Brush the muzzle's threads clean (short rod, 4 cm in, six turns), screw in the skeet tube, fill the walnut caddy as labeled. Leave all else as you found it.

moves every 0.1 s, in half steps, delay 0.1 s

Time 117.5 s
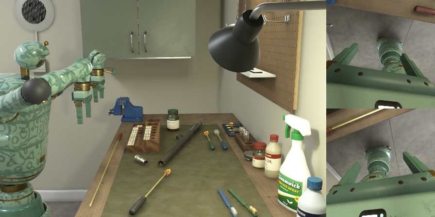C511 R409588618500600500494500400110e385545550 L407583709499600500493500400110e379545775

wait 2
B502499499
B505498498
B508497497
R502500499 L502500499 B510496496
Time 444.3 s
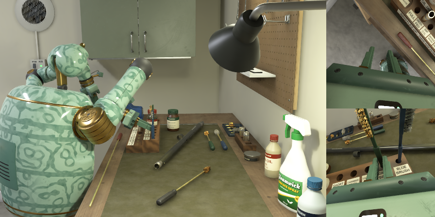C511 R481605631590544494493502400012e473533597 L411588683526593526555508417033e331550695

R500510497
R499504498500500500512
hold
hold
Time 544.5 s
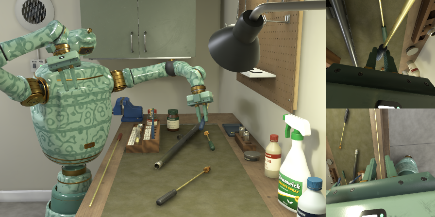C511 R412547569527593475404524486024e334524560 L534596639515594469584472454019e505538726

L435474516538534467500
L434476514538532467500
L434478512538532467500
L433476510537532465500
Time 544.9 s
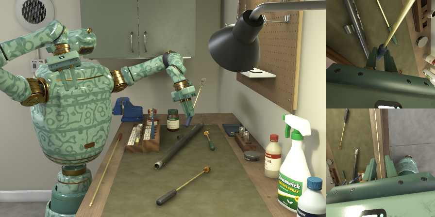C511 R412547569527593475404524486024e334524560 L520590642533594489562470427019e502526720

L427476509538532464500
L423478507537530465500
L414480504535530464500
L405484503534530465500
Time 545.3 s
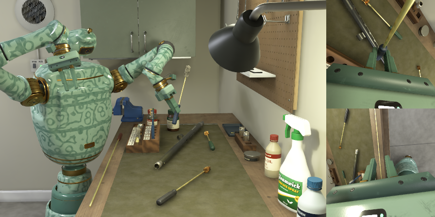C511 R412547569527593475404524486024e334524560 L502585644559581504532481407019e493512705

L398492501533530468500
L400504497529526471500
L429530495520518480500
L466550498511510492500
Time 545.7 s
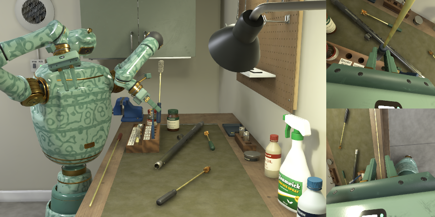C511 R411547569527593475404524486024e334524560 L483587643576565506511497401019e478506684

L490540500
hold
L498500501500500500500
hold
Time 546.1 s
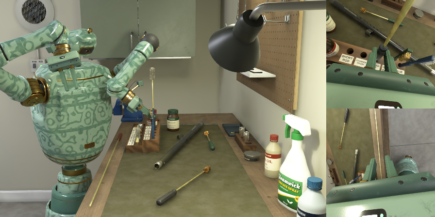C511 R412547569527593475404524486024e334524560 L482592643576565506509499400019e477508680

L500500500
L501510502
L501522502
L501524502
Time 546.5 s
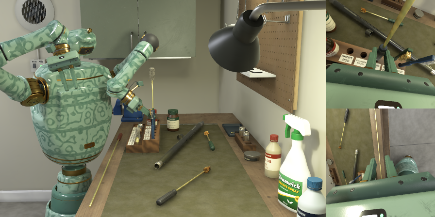C511 R412547569527593475404524486024e334524560 L482594644576564506509499400019e478510678

L500520503
L498512501
hold
hold
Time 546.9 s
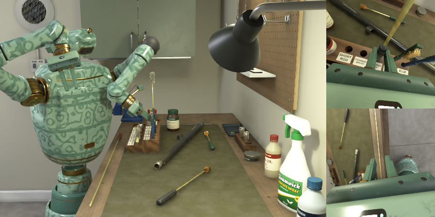C511 R412547569527593475404524486024e334524560 L482597644576564506509499400019e478512677

hold
L500516500
L501532502
L500538503
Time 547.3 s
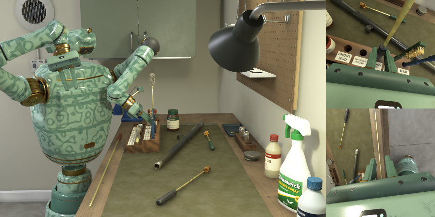C511 R412547569527593475404524486024e334524560 L482601644576564506509499400019e479514675

L498534501
L498528501
L498518501
L498510501
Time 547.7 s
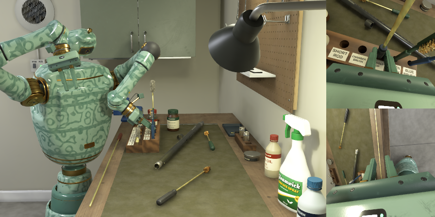C511 R412547569527593475404524486024e334524560 L482607644576564506509499400019e479518671

L498502501500500500512
hold
hold
hold
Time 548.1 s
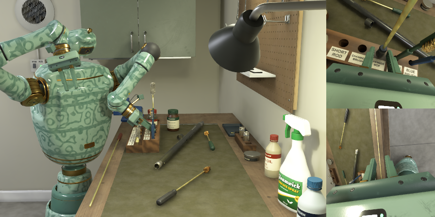C511 R412547569527593475404524486024e334524560 L481607644576564506509499400031e479518671

L500500500
hold
hold
hold
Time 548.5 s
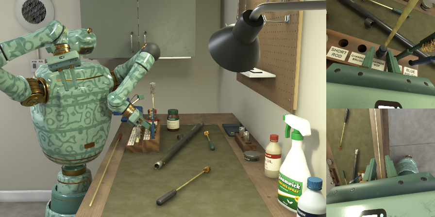C511 R412547569527593475404524486024e334524560 L482608644576564506509499400031e479519671

L491492502
L480484500
L469472498
L458460494498498501507
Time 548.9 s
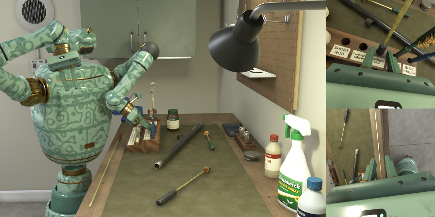C511 R412547569527593475404524486024e334524560 L478604643576564506509499400031e477516670

L450438483494492505500
L448418467488486511500
L463404453487482512500
L482400442487480512500
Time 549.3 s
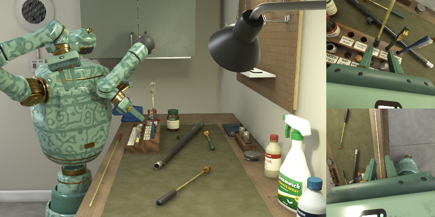C511 R412547569527593475404524486024e334524560 L468585635571570509520492402038e472508674

L502398436487478512500
L520402436485478514500
L540408440485478514500
L561414445485476516500
